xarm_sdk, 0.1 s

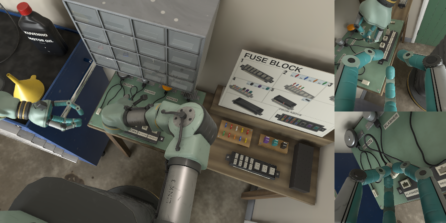R 536 87 889, 53 17 -83, -76 -35 -56, 7, tips 0 -7 144, 13 5 146, -13 4 145. L 392 211 982, 29 -84 -46, -78 -49 40, 30, tips 0 23 146, 19 -11 146, -20 -12 147. Base. Camera 232 -192 1721, 37 14 -92, 34 -94 -1
right.set_servo_cartesian([535.7, 86.6, 888.6, -146.1, -3.3, -67.6])
right.set_gripper_position(41)
right.move_thumb(0.0, -7.2, 143.6)
right.move_index(13.0, 4.7, 145.7)
right.move_middle(-12.8, 3.6, 145.2)
left.set_servo_cartesian([392.0, 210.9, 982.5, 139.3, -52.5, -23.4])
left.set_gripper_position(177)
left.move_thumb(0.0, 23.0, 146.3)
left.move_index(19.5, -11.0, 146.3)
left.move_middle(-19.9, -11.5, 146.7)
base.move(0.0, 0.0, 0.0)

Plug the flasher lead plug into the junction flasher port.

right.set_servo_cartesian([522.4, 75.9, 903.9, -147.4, -1.4, -49.1])
right.set_gripper_position(0)
right.move_thumb(0.0, -2.8, 141.4)
right.move_index(-0.1, -0.3, 138.6)
right.move_middle(0.3, -0.4, 139.2)
left.set_servo_cartesian([417.0, 178.0, 976.4, 139.7, -56.7, -29.3])
left.set_gripper_position(176)
left.move_thumb(0.0, 23.1, 146.3)
left.move_index(20.0, -11.1, 145.6)
left.move_middle(-20.2, -11.0, 146.3)
base.move(0.0, 0.2, 0.0)
